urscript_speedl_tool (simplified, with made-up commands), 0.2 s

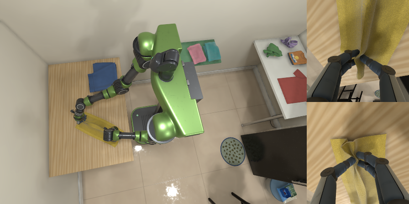R -496 1463 258, -5 99 -10, 45 11 89, 0, tips 0 -13 143, 12 4 146, -12 4 145. L -219 1464 116, -12 96 -24, 43 26 86, 0, tips 0 13 143, 12 -4 146, -12 -3 145. Base. Camera 1524, 8 95 29, 100 -9 0

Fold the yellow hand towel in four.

right: speedl(in_tool([0.002, -0.061, -0.069, 0.18, 0.00, 0.00]), a=5)
right: rq_move(255)
right: set_thumb([0.000, 0.000, 0.000])
right: set_index([0.000, 0.000, 0.000])
right: set_middle([0.000, 0.000, 0.000])
left: speedl(in_tool([-0.001, -0.071, -0.056, 0.38, 0.00, 0.00]), a=5)
left: rq_move(255)
left: set_thumb([0.000, 0.000, 0.000])
left: set_index([0.000, 0.000, 0.000])
left: set_middle([0.000, 0.000, 0.000])
set_base([0.000, 0.000, 0.00])
